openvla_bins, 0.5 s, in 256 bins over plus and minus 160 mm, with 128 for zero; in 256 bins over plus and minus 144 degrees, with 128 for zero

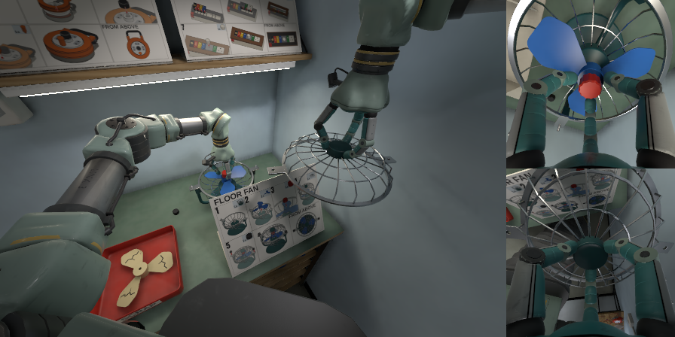R 196 -51 380, 1 76 66, 96 18 -22, 41, tips 0 -28 146, 25 14 145, -24 14 145. L -122 18 743, 0 76 66, -100 -5 5, 43, tips 0 29 146, 25 -15 146, -26 -15 147. Base. Head 13 41. Camera 1541, 0 -75 -66

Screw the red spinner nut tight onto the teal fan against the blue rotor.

128 128 128 128 128 128 46 128 128 128 128 128 128 128 128 128 128 127 128 128 96 100 61 128 124 128 125 130 128 132 130 128 128 128 128 128 128
